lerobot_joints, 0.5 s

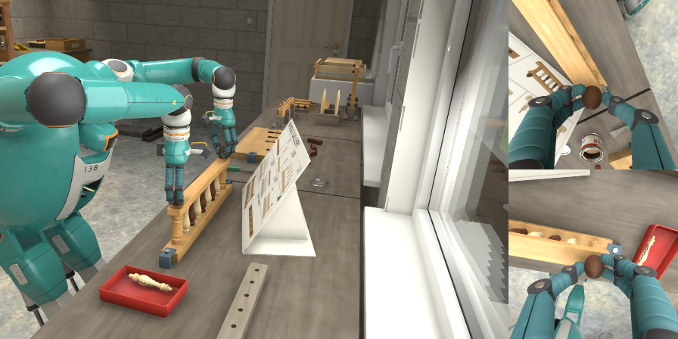R joints 113 64 -83 117 99 -81 153, 434 -129 159, 0 0 -100, 23 -97 0, 21, tips 0 -20 146, 12 18 147, -12 18 146. L joints 86 79 -55 120 -86 92 -154, 435 250 158, 1 0 -100, -82 57 -1, 21, tips 0 19 145, 12 -19 146, -12 -18 146. Torso joints 421. Base. Camera 806 -1041 594, -19 92 -35, 97 22 6
{"right_j1.pos": 113.3, "right_j2.pos": 64.0, "right_j3.pos": -83.5, "right_j4.pos": 116.9, "right_j5.pos": 99.0, "right_j6.pos": -80.8, "right_j7.pos": 153.3, "right_grip.pos": 17, "right_thumb_x.pos": 0.0, "right_thumb_y.pos": -20.1, "right_thumb_z.pos": 145.6, "right_index_x.pos": 11.5, "right_index_y.pos": 17.6, "right_index_z.pos": 146.5, "right_middle_x.pos": -11.5, "right_middle_y.pos": 18.3, "right_middle_z.pos": 146.2, "left_j1.pos": 86.5, "left_j2.pos": 79.1, "left_j3.pos": -55.5, "left_j4.pos": 119.7, "left_j5.pos": -86.2, "left_j6.pos": 92.5, "left_j7.pos": -153.5, "left_grip.pos": 16, "left_thumb_x.pos": 0.0, "left_thumb_y.pos": 19.0, "left_thumb_z.pos": 145.2, "left_index_x.pos": 11.5, "left_index_y.pos": -18.9, "left_index_z.pos": 146.3, "left_middle_x.pos": -11.5, "left_middle_y.pos": -18.4, "left_middle_z.pos": 146.5, "t1.pos": 420.6, "forward.pos": 0.0, "left.pos": 0.0, "turn_left.pos": 0.0}

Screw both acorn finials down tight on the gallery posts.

{"right_j1.pos": 111.7, "right_j2.pos": 63.9, "right_j3.pos": -81.5, "right_j4.pos": 117.2, "right_j5.pos": 98.5, "right_j6.pos": -82.1, "right_j7.pos": 115.5, "right_grip.pos": 25, "right_thumb_x.pos": 0.0, "right_thumb_y.pos": -25.1, "right_thumb_z.pos": 145.8, "right_index_x.pos": 11.5, "right_index_y.pos": 22.1, "right_index_z.pos": 146.6, "right_middle_x.pos": -11.5, "right_middle_y.pos": 22.8, "right_middle_z.pos": 146.3, "left_j1.pos": 86.6, "left_j2.pos": 78.7, "left_j3.pos": -55.6, "left_j4.pos": 119.4, "left_j5.pos": -86.2, "left_j6.pos": 92.9, "left_j7.pos": -115.5, "left_grip.pos": 24, "left_thumb_x.pos": 0.0, "left_thumb_y.pos": 23.6, "left_thumb_z.pos": 145.4, "left_index_x.pos": 11.5, "left_index_y.pos": -22.6, "left_index_z.pos": 146.4, "left_middle_x.pos": -11.5, "left_middle_y.pos": -23.7, "left_middle_z.pos": 146.7, "t1.pos": 420.6, "forward.pos": 0.0, "left.pos": 0.0, "turn_left.pos": 0.0}
